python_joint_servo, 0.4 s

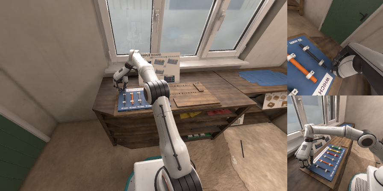R joints -10 47 46 2 107 -127, 699 248 61, 0 -1 -100, -20 98 -1, 6, tips 22 55 177, 30 84 178, 6 81 177, -14 57 94, -31 56 84. Torso joints 284. Base. Head -7 42. Camera 25 147 578, 74 -9 -67, -12 -99 0
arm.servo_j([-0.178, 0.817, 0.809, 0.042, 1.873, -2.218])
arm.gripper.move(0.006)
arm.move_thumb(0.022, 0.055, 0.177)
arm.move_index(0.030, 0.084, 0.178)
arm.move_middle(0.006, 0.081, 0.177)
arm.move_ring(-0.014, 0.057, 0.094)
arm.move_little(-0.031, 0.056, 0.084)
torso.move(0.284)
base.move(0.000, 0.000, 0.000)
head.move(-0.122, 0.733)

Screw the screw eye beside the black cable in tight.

arm.servo_j([-0.178, 0.817, 0.811, 0.045, 1.870, -2.214])
arm.gripper.move(0.000)
arm.move_thumb(0.022, 0.076, 0.170)
arm.move_index(0.030, 0.085, 0.178)
arm.move_middle(0.006, 0.072, 0.172)
arm.move_little(-0.030, 0.056, 0.084)
head.move(-0.122, 0.732)
